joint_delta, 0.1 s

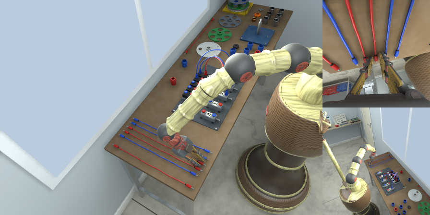R joints -33 64 8 65 15 72 -138, 510 393 875, -53 -4 -85, -25 -95 20, 23. Torso joints 328. Base. Camera 404 933 2012, 27 -57 -78, -95 -30 -11

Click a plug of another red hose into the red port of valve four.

R499503500498498501503477 B500500500
